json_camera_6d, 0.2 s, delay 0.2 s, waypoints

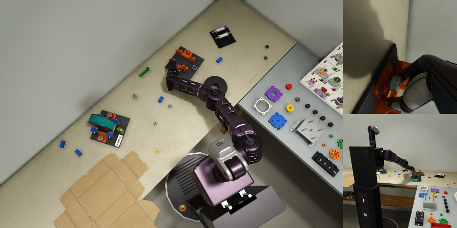R 39 -290 1419, 60 -32 74, -66 -71 23, 17, tips 15 17 105, 13 57 104, 5 37 62, -8 34 56, -18 34 49. Base. Camera 1305, -1 -29 -96
{"arm": {"position": [0.039, -0.290, 1.419], "rotation": [-0.451, 0.626, 0.636, -0.663, -0.712, 0.231], "gripper": 0.017, "thumb": [0.015, 0.017, 0.105], "index": [0.013, 0.057, 0.104], "middle": [0.005, 0.037, 0.062], "ring": [-0.008, 0.034, 0.056], "little": [-0.018, 0.034, 0.049]}, "base": [0.000, 0.000, 0.000]}

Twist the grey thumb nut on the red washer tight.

{"arm": {"position": [0.033, -0.289, 1.416], "rotation": [-0.378, 0.693, 0.614, -0.780, -0.595, 0.191], "gripper": 0.022, "thumb": [0.013, 0.017, 0.105], "index": [0.010, 0.068, 0.105], "middle": [0.005, 0.037, 0.061], "ring": [-0.008, 0.034, 0.055], "little": [-0.017, 0.033, 0.050]}, "base": [0.000, 0.000, 0.000]}
